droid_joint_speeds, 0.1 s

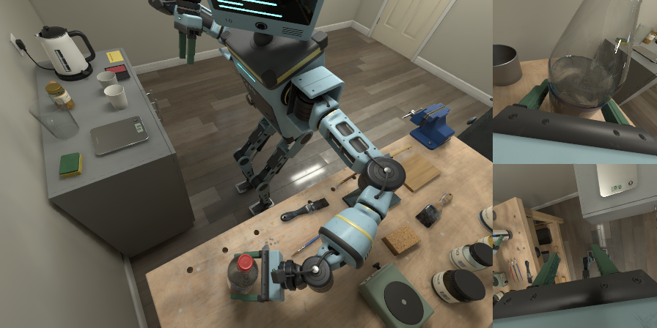R joints 143 24 -67 108 -70 100 92, 383 -38 355, 27 22 -94, 3 -97 -22, 62. L joints 109 91 -99 78 -16 45 -88, 522 581 90, 76 -50 -42, -55 -83 0, 88. Torso joints 414. Camera 601 672 755, -35 -49 -80, -86 50 7

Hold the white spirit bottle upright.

[0.00, 0.00, 0.00, -0.01, 0.00, 0.00, -0.01, 0.43, 0.00, 0.00, 0.01, 0.01, -0.01, 0.00, 0.01, 0.23, 0.000]
